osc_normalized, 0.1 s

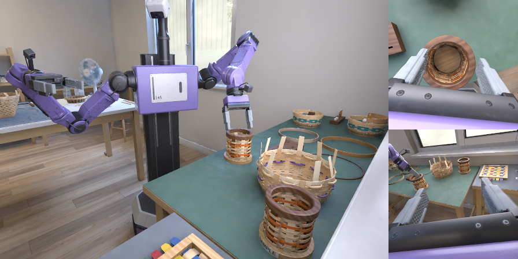R 414 -423 320, 67 73 -13, 74 -67 0, 94. L 531 173 145, 41 -6 -91, -15 -99 0, 86. Base. Camera 1213 -299 400, -88 36 -31, 38 93 0

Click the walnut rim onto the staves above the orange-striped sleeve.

[0.000, 0.000, 0.000, 0.000, 0.000, 0.000, -1.00, 0.000, -0.001, -0.025, 0.000, 0.000, 0.000, -0.83, 0.000, 0.000, 0.000]
